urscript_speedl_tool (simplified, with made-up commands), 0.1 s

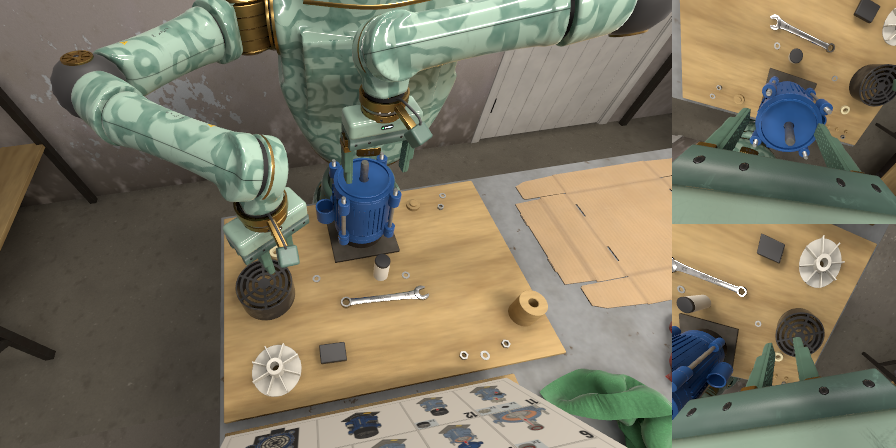R -104 502 294, 0 100 0, -75 0 -66, 27. L 60 441 434, 0 100 -2, -96 -1 -26, 90. Base. Camera 1483, -2 81 59, 100 2 0

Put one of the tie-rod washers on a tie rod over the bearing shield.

right: speedl(in_tool([0.000, 0.000, 0.000, 0.00, 0.00, 0.00]), a=5)
right: rq_move(193)
left: speedl(in_tool([0.221, -0.124, 0.041, -0.02, 0.00, -0.64]), a=5)
left: rq_move(70)
set_base([0.000, 0.000, 0.00])
